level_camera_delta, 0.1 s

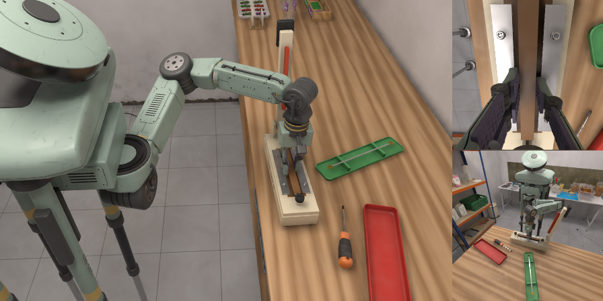R 175 806 806, 0 100 0, 100 0 8, 20. Base. Camera 889, -1 68 73, 100 1 0

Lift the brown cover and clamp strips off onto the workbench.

R500500500500500500491 B500500500
